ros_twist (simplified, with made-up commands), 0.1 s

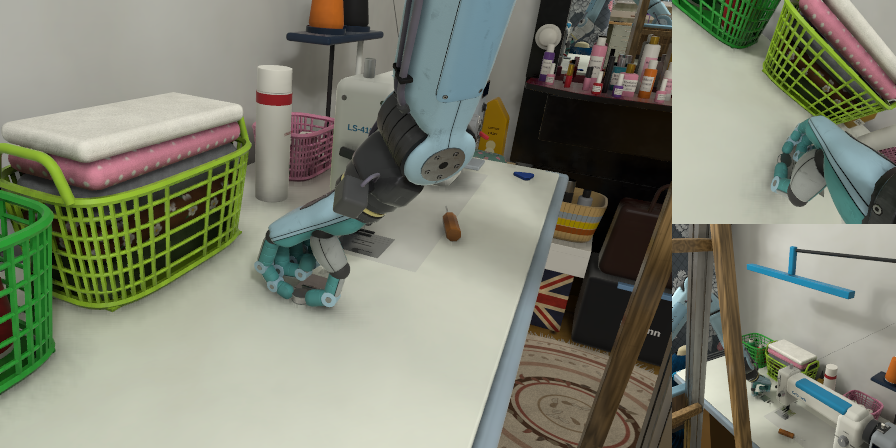R 181 -603 -1, 0 0 -100, 0 -100 0, 7, tips 18 30 107, 18 61 109, 6 43 70, -9 40 62, -21 40 56. Camera 661 -359 324, -85 -36 -39, -42 90 7

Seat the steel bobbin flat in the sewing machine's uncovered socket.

twist: {linear: {x: 0.000, y: 0.000, z: 0.000}, angular: {x: 0.00, y: 0.00, z: 0.00}}
gripper: {position: 0.000}
thumb: {thumb_x: 0.000, thumb_y: 0.000, thumb_z: 0.000}
index: {index_x: 0.000, index_y: 0.000, index_z: 0.000}
middle: {middle_x: 0.000, middle_y: 0.000, middle_z: -0.019}
ring: {ring_x: -0.005, ring_y: 0.005, ring_z: -0.010}
little: {little_x: 0.000, little_y: 0.000, little_z: 0.000}
